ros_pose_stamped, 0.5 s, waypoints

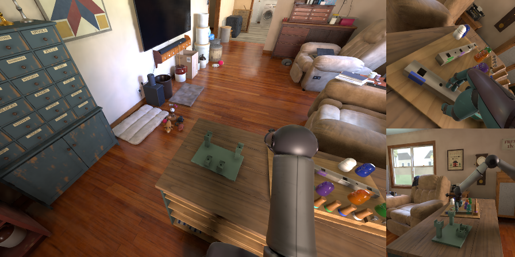R 663 -67 57, 0 -1 -100, 27 -96 1, 36, tips 15 23 124, 25 75 127, 6 75 126, -10 40 66, -21 39 60. Base. Camera 19 188 796, 66 30 -69, 41 -91 0
pose: {position: {x: 0.6634, y: -0.0670, z: 0.0568}, orientation: {x: 0.991, y: 0.134, z: 0.001, w: 0.005}}
gripper: {position: 0.0364}
thumb: {thumb_x: 0.0149, thumb_y: 0.0232, thumb_z: 0.1245}
index: {index_x: 0.0250, index_y: 0.0746, index_z: 0.1271}
middle: {middle_x: 0.0063, middle_y: 0.0747, middle_z: 0.1261}
ring: {ring_x: -0.0097, ring_y: 0.0401, ring_z: 0.0661}
little: {little_x: -0.0214, little_y: 0.0389, little_z: 0.0598}
base: {forward: 0.0000, left: 0.0000, turn_left: 0.000}

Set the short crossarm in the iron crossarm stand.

pose: {position: {x: 0.6554, y: -0.0944, z: 0.0794}, orientation: {x: 0.991, y: 0.131, z: -0.001, w: 0.002}}
gripper: {position: 0.0487}
thumb: {thumb_x: 0.0149, thumb_y: 0.0161, thumb_z: 0.1243}
index: {index_x: 0.0235, index_y: 0.0790, index_z: 0.1255}
middle: {middle_x: 0.0063, middle_y: 0.0791, middle_z: 0.1257}
ring: {ring_x: -0.0098, ring_y: 0.0402, ring_z: 0.0659}
little: {little_x: -0.0209, little_y: 0.0390, little_z: 0.0592}
base: {forward: 0.0000, left: -0.0001, turn_left: 0.000}
